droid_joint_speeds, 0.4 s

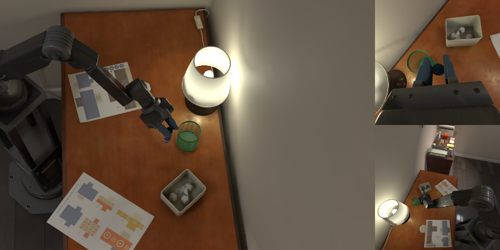R joints -33 39 113 -124 32 -30, 498 257 920, 80 -1 -61, -1 -100 0, 25. Camera 848 -319 2462, -19 37 -91, 78 62 9

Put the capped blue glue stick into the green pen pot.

[-0.27, -0.05, -0.19, 0.50, -0.06, -0.45, 1.00]
